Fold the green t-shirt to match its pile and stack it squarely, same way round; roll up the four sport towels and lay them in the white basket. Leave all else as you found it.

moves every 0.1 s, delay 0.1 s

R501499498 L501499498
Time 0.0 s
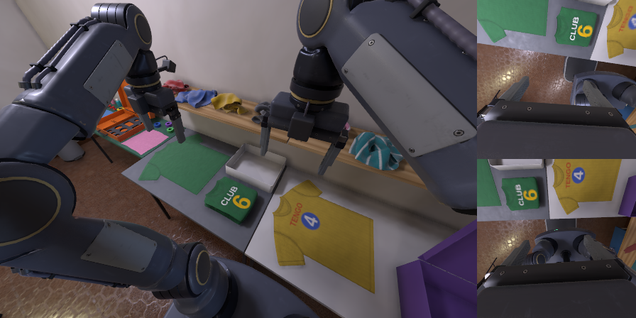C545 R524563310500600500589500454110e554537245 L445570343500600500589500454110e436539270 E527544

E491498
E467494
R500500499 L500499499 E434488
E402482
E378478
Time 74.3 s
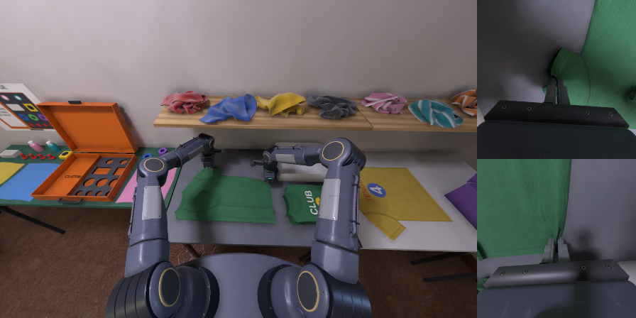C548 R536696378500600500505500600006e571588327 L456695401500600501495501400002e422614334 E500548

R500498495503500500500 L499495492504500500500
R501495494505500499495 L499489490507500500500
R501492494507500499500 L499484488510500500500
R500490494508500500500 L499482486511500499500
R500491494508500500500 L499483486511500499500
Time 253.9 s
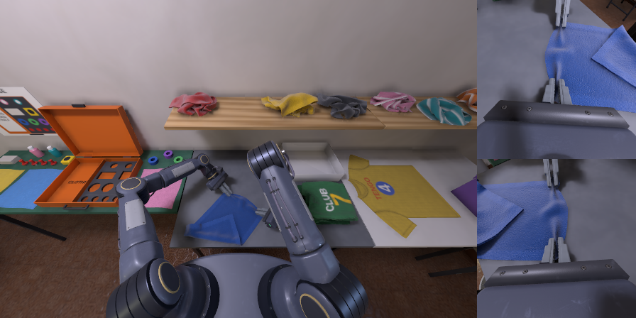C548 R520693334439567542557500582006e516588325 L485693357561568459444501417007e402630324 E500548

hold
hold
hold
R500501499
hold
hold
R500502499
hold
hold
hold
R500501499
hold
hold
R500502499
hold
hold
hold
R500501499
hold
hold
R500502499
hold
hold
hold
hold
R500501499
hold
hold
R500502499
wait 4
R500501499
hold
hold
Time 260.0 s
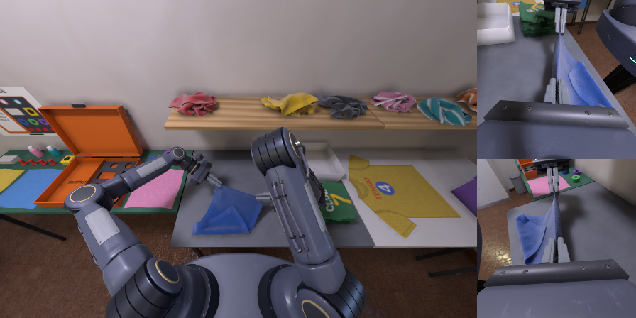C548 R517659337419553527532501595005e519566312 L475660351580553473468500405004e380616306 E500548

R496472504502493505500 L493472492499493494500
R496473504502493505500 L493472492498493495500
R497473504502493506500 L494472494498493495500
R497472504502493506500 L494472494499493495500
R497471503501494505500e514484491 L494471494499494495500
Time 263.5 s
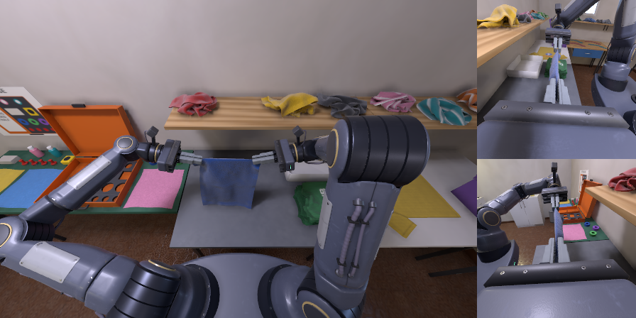C548 R509609344403525500500501600005e542543289 L464609344597525500499500400004e366604278 E500548

hold
hold
hold
hold
hold
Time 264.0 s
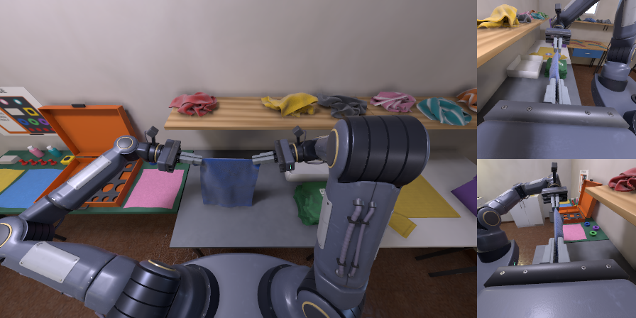C548 R509609344403525500500501600005e542543289 L464609344597525500500500400004e366604278 E500548

hold
hold
hold
hold
hold
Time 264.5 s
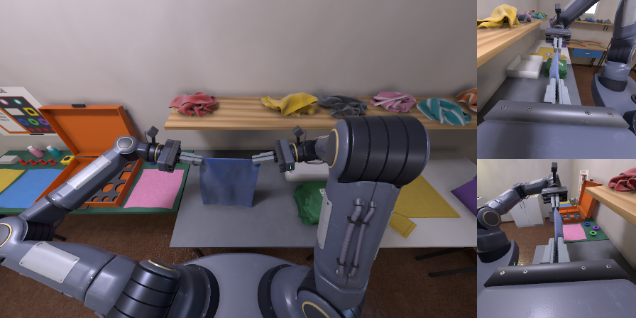C548 R509609344403525500500501600005e542543289 L464609344597525500500500400004e366604278 E500548

hold
hold
hold
hold
hold
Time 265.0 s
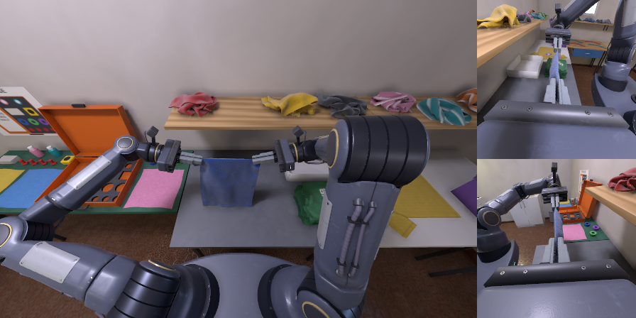C548 R509609344403525500500501600005e542543289 L464609344597525500500500400004e366604278 E500548

hold
hold
hold
hold
hold
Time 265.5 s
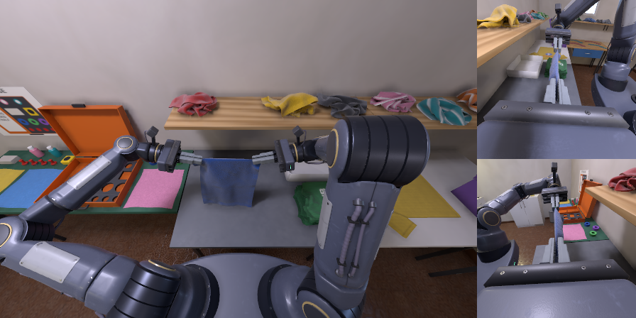C548 R509609344403525500500501600005e542543289 L464609344597525500499500400004e366604278 E500548

R501503498500500503500 L500503498500500498500
R502508497500500506500 L500507497500500495500
R502513497501500508500e508509518 L500512497500499492500
R502515495501500510500e514511521 L500516496500499490500
R502517494500500511500e517514524 L499517495500500489500
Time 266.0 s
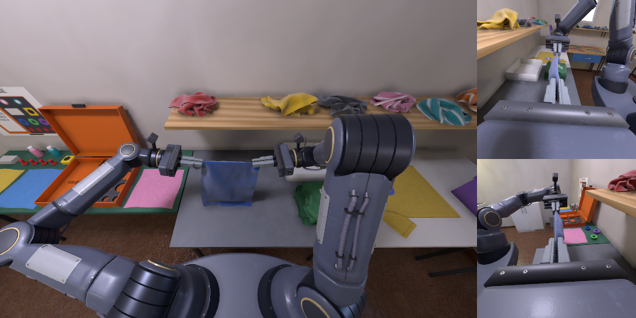C548 R509614343401514500500500600005e545546296 L464614343599514500500500400004e365614277 E500548

R503517495500500511500e517517525 L499517495500500489500
R503514496500500509500e514515520 L499514496500500491500
R502510496500501507500e511512514 L499510497500500494500
R502505497 L500504498500500497500
hold
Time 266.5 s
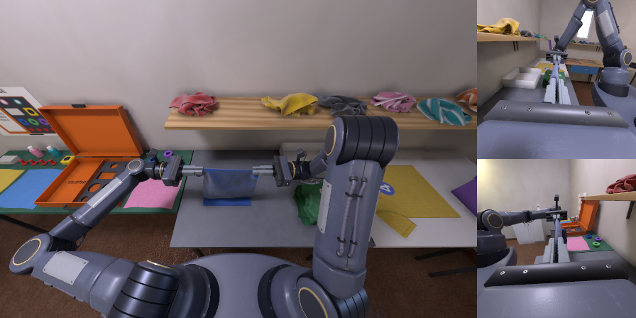C548 R510621341400500501501500600005e552553305 L464621341600500500500500400004e365628275 E500548

L500499499
hold
hold
hold
hold
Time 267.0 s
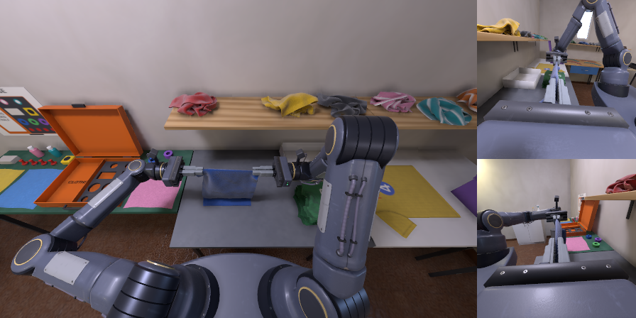C548 R510621341400500501501500600005e552553305 L464621341600500500500500400004e365628275 E500548

hold
hold
R501499499487499500500e512500498 L500499499487500500500
R501499499474499500500e521499496 L500499499473500500500
R502499499469500500500 L500499499468499500500
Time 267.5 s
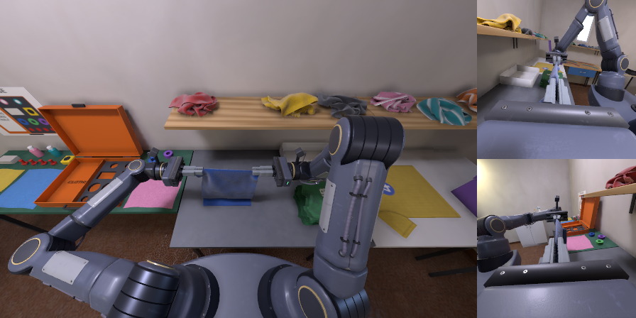C548 R509621341400500500500519598005e556553304 L464621341600500499499480402004e364624275 E500548

R502499499468500500500 L500499499468499500500
R501499499467500500500 L500499499468500500500
R501499499467500499500 L500499499468501500500
R501500498468500499500 L500499499468500500500
R501500498468500500500 L500499499468500500500
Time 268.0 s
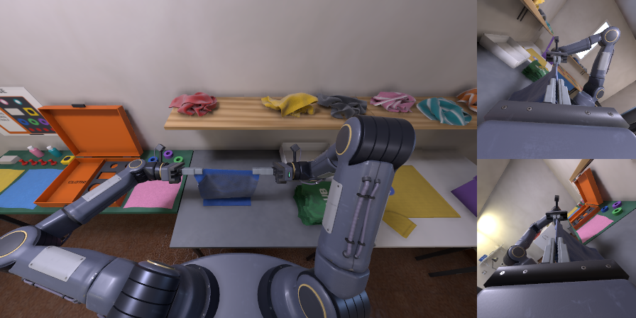C548 R510621341400500501500572570005e557552304 L463621341600500500500428430004e364612275 E500548

R501499499468500500500e495501503 L501499499468500500500
R501499500469500500500 L501499499469500500500
R501499499468500500500 L500499499468500499500
R502500499468500500500 L500499499468500499500
R502499499468500500500e495502502 L501499499468500500500
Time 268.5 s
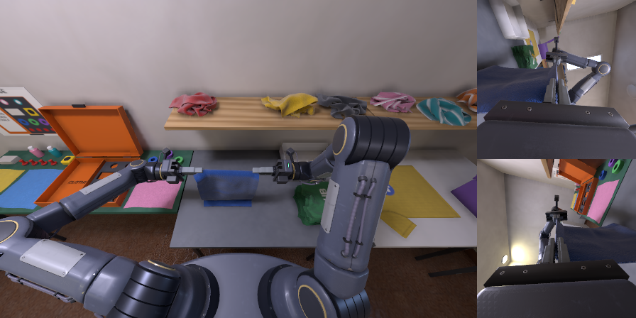C548 R510621341400500501500599517005e556553304 L463621341600500500499401484004e367600276 E500548

R501499499468500500500e501501500 L501500499468500500500
R500500498468499500500e508501499 L500500498469500500500
R501500498468500500500 L500499498468500500500
R502499499469500500500 L501499499469500500500
R501499499468500500500 L501499499468500500500
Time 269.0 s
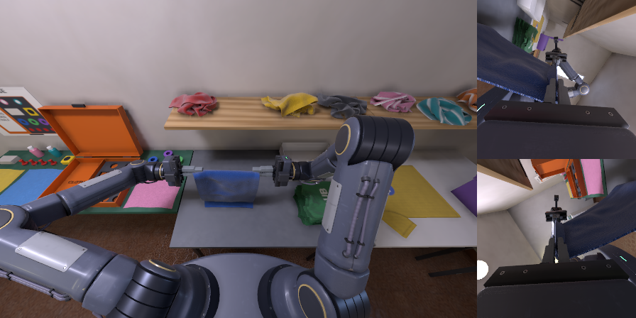C548 R510621341400500500500591457005e557552304 L464621341600500500500410543004e370590278 E500548

R501499499468500500500 L500499499468500500500e506487503
R501499499468500500500 L500499499468500500500
R501499499468500500500 L500500499468500500500
R501500499468500500500e495501503 L500500499468500500500
R501500499469500500500 L501499499468500500500
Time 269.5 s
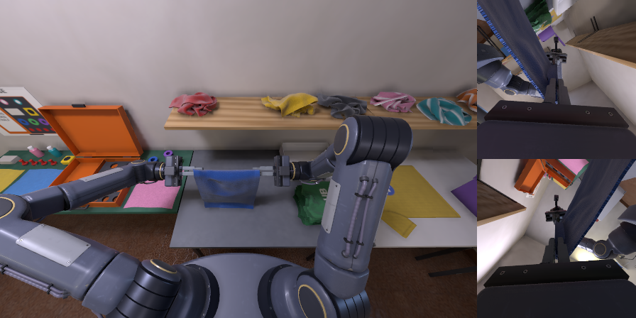C548 R510621341400500500500555417005e556552304 L463621341600500500500445583004e374583280 E500548

R501499499469500500500 L500499499468500500500
R501499499467500500500e507501499 L501499499468500500500
R501499499470500500500 L501499499471500500500
R501500499482500500500 L500500499481500500500
R501499499494500500500
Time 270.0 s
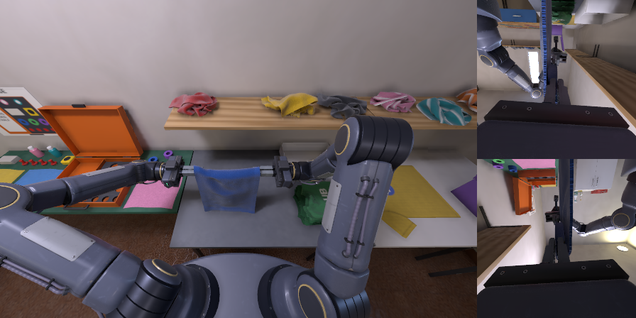C548 R510621341400500500500501400005e556553304 L463621341600500500500500600004e379576282 E500548

hold
hold
hold
hold
hold
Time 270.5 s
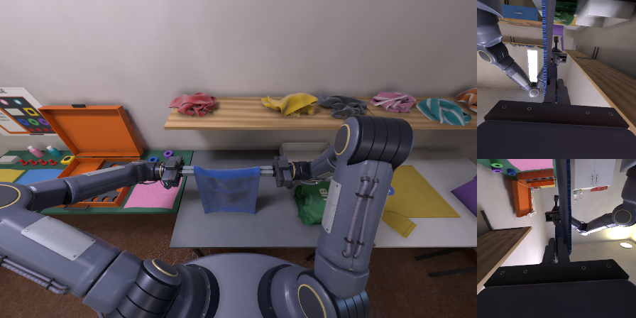C548 R510621341400500501499500400005e556553304 L463621341600500500500500600004e379576282 E500548

hold
hold
hold
hold
hold
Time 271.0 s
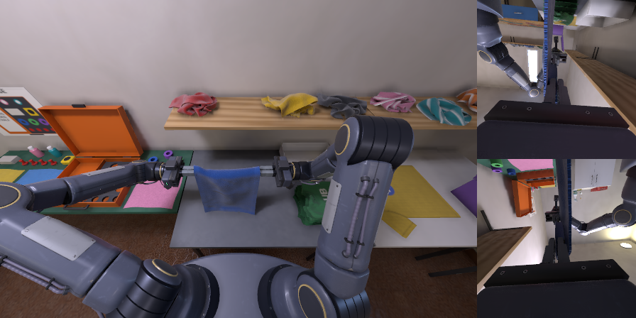C548 R510621341400500501499500400005e556553304 L463621341600500500500500600004e379576282 E500548

hold
hold
hold
hold
hold
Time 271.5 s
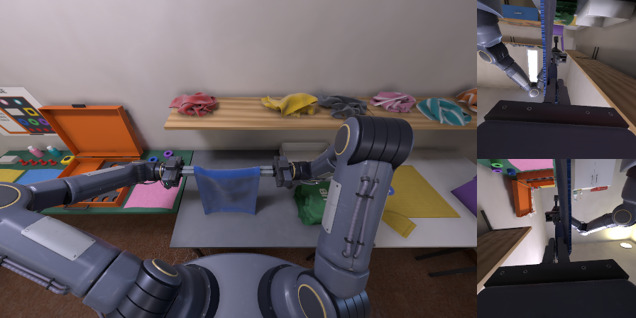C548 R510621341400500501499500400005e556553304 L463621341600500500500500600004e379576282 E500548

hold
hold
hold
hold
hold
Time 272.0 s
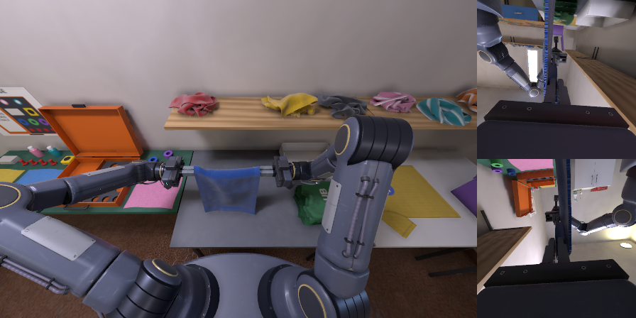C548 R510621341400500501499500400005e556553304 L463621341600500500500500600004e379576282 E500548

hold
hold
hold
hold
hold
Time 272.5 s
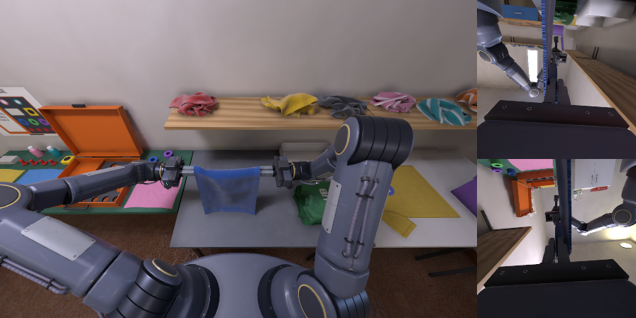C548 R510621341400500501499500400005e556553304 L463621341600500500500500600004e379576282 E500548

hold
hold
hold
hold
hold
hold
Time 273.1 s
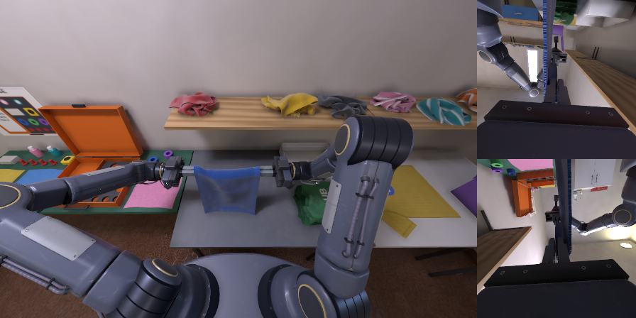C548 R510621341400500501499500400005e556553304 L463621341600500500500500600004e379576282 E500548

hold
hold
hold
hold
R501500499487500500500 L501499499487500500500
R501500499474500500500 L501499499475500500500
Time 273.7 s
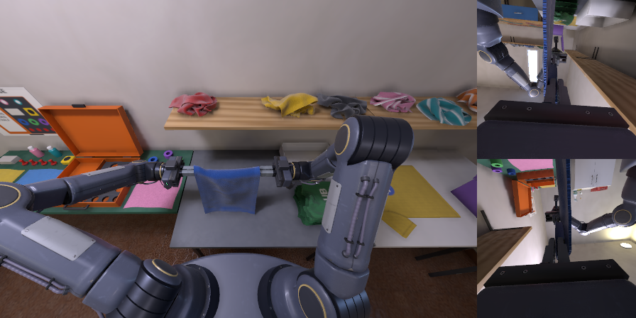C548 R510621341400500501499493400005e556553304 L464621341600500500500508600004e379576283 E500548

R501499499470500500500 L500499499470500500500
R501499498470500500500 L500499498470500500500e505495503
R501499498470500500500 L500499499470500500500
R501500499470500500500 L500500499470500500500
R501500500470500500500e495502502 L501499499469500500500
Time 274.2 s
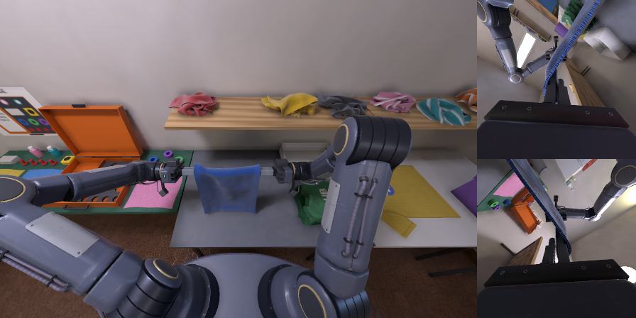C548 R510621341400500500500440420005e556553304 L463621341600500500500560580004e383572284 E500548

R501499499471500500500 L501499499470500500500
R500499498470500500500 L500499499470500500500
R501499499469500500495e507500500 L500499499470500500500
R501500499470500500500 L500499499470500500500
R501499499471500500500 L501500499470500500500
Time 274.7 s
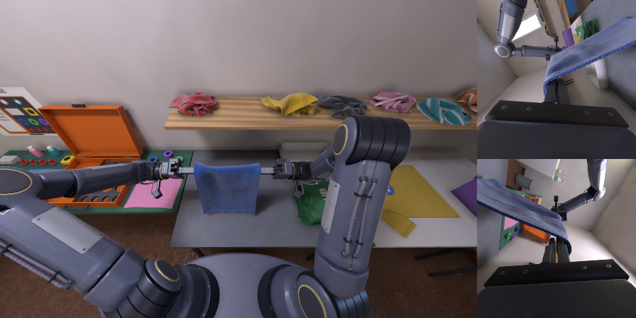C548 R510621341400500501500409459005e556553304 L463621341600500500500591541004e386569286 E500548

R501499499470500500500 L500500499469500500500
R501499499470499500500 L500499498470500500500
R501500499470499500500 L501499499470500500500e503498502
R501500499470500500500 L501499499470500500500
R501499499470500499500 L500500499470500500500
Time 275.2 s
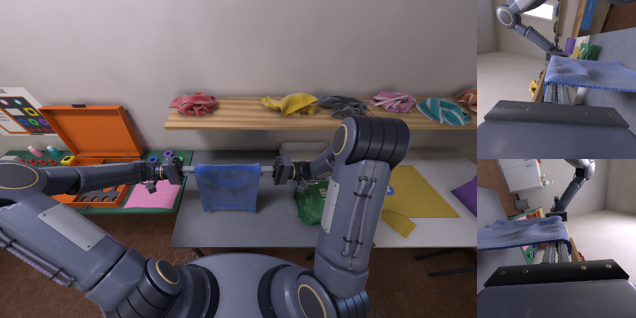C548 R510621341400499500501401514003e556553304 L464621341600500500500599485004e389566287 E500548

R501499499470500499500 L500499499470500500500
R501499499469500500500 L500499499469500500500
R500500499472500500500e495501502 L500499499472500500500
R500500499483500500500 L500499499483500500500
R501499498494500500500
